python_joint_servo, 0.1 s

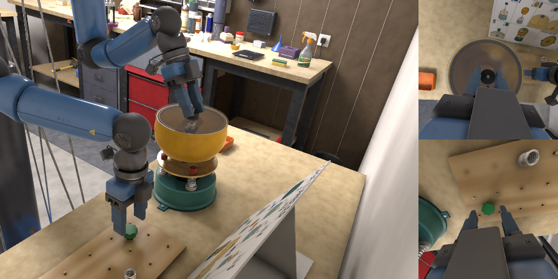R joints -19 20 66 0 -87 20, 528 -62 61, -1 -1 -100, -1 -100 1, 52. L joints -5 1 122 0 -93 -1, 519 175 256, 50 -5 -87, -10 -99 0, 33. Torso joints 845. Camera 904 -464 572, -40 79 -47, 85 51 12
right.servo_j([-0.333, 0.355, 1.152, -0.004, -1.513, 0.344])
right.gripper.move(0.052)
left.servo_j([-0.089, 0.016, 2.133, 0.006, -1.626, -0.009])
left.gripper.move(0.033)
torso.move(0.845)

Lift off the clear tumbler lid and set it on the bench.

right.servo_j([-0.333, 0.354, 1.167, -0.004, -1.527, 0.344])
left.servo_j([-0.090, 0.020, 2.141, 0.005, -1.638, -0.009])
left.gripper.move(0.000)
